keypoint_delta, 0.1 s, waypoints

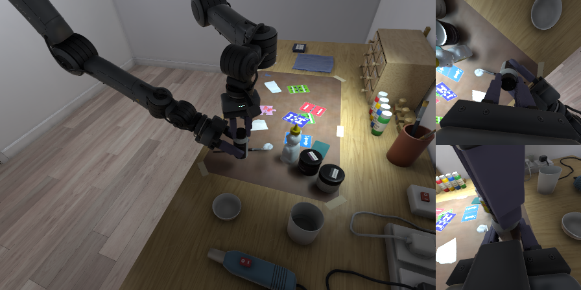R 30 499 486, 84 42 -33, -37 0 -93, 45. L 28 435 487, 0 100 0, -99 0 -12, 30. Base. Camera 581, -6 70 71, 100 9 0

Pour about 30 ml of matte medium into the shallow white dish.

R500500500497501491503500507 L500500501509500501491500499 B500500500
